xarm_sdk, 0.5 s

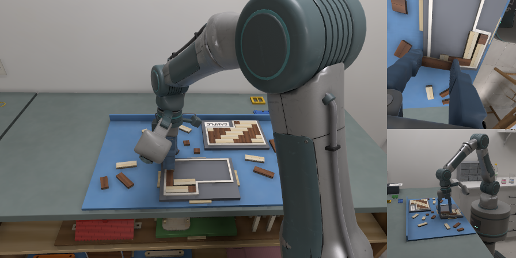R 481 131 58, -16 6 -99, -92 35 17, 60. Base. Camera -37 245 597, 75 -26 -61, -30 -95 4
arm.set_servo_cartesian([481.1, 130.8, 58.2, 170.1, 0.2, -110.5])
arm.set_gripper_position(562)
base.move(0.0, 0.0, 0.0)

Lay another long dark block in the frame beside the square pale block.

arm.set_servo_cartesian([446.9, 110.4, 52.6, 169.9, -0.1, -104.8])
arm.set_gripper_position(547)
base.move(0.0, -0.2, 0.0)
